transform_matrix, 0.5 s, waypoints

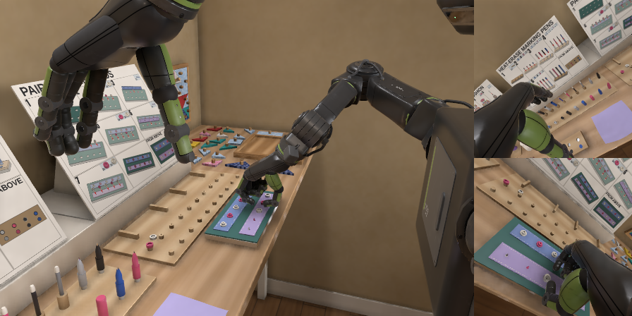R 423 -182 31, 0 1 -100, 100 -1 0, 10, tips 17 30 107, 17 64 108, 7 44 73, -10 40 66, -21 39 59. L 423 285 327, 0 0 -100, -100 0 0, 96, tips 15 12 123, 21 -106 124, 4 -106 125, -13 -107 122, -28 -104 102. Base. Camera 214 566 435, 31 -89 -34, -94 -33 0
right matrix: 0.012 1.000 0.005 0.423 1.000 -0.012 0.005 -0.182 0.005 0.005 -1.000 0.031; gripper: 0.010; thumb: 0.017 0.030 0.107; index: 0.017 0.064 0.108; middle: 0.007 0.044 0.073; ring: -0.010 0.040 0.066; little: -0.021 0.039 0.059
left matrix: 0.000 -1.000 -0.002 0.423 -1.000 0.000 -0.001 0.285 0.001 0.002 -1.000 0.327; gripper: 0.096; thumb: 0.015 0.012 0.123; index: 0.021 -0.106 0.124; middle: 0.004 -0.106 0.125; ring: -0.013 -0.107 0.122; little: -0.028 -0.104 0.102
base: 0.000 0.000 0.000

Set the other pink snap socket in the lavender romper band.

right matrix: 0.150 0.989 0.000 0.545 0.989 -0.150 0.002 -0.036 0.002 0.000 -1.000 0.031; middle: 0.007 0.044 0.074
left matrix: 0.000 -1.000 -0.002 0.424 -1.000 0.000 -0.002 0.286 0.002 0.002 -1.000 0.327
